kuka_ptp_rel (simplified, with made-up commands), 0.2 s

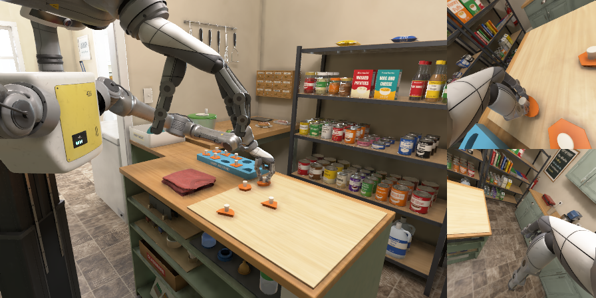R joints 1 123 13 123 100 -54 45, 533 -416 436, 0 0 -100, 100 0 0, 104, tips 9 -10 133, 25 112 135, 7 113 135, -11 113 131. L joints 42 49 -48 90 38 -59 44, 745 313 46, 0 0 -100, -100 6 0, 7, tips 16 -37 134, 26 -62 136, 6 -58 135, -11 -43 69. Torso joints 811. Base. Camera 578 -809 515, -2 96 -28, 100 2 0

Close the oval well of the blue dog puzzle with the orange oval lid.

R: PTP_REL {A1 0.09, A2 -0.01, A3 -0.01, A4 0.07, A5 -0.02, A6 -0.05, A7 0.07}
L: PTP_REL {A1 1.07, A2 3.23, A3 1.02, A4 2.43, A5 5.14, A6 -0.10, A7 -4.58}
L: GRIP(0.0)
L: SET_index({index_x -0.7, index_y 2.5, index_z -0.8})
L: SET_middle({middle_x 0.3, middle_y 1.8, middle_z -0.8})
L: SET_ring({ring_x 0.0, ring_y 0.0, ring_z -2.4})
